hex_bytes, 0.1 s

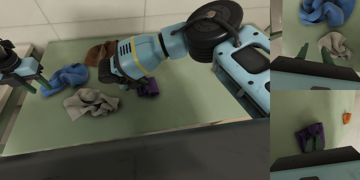R 47 444 314, 69 68 23, 65 -73 20, 7. L -350 346 222, 0 100 0, 97 0 25, 45. Base. Head -8 58. Camera 1279, 0 85 53, 100 0 0

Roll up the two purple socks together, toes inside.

7FC8077B882B800801EF880080080080080080097E800800800800800
